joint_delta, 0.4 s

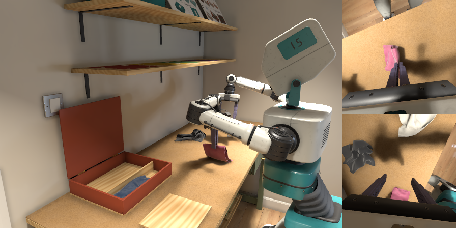R joints 107 50 -90 74 111 -101 -72, 515 -305 171, -4 24 -97, -99 -16 0, 89. L joints 105 11 -95 88 106 -84 76, 439 -30 96, 0 -9 -100, 1 100 -9, 5. Torso joints 254. Base. Camera -179 1092 596, 62 -75 -25, -77 -63 -1

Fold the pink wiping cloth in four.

R499500500501500501500500 L553502528466549434430501 B500500500
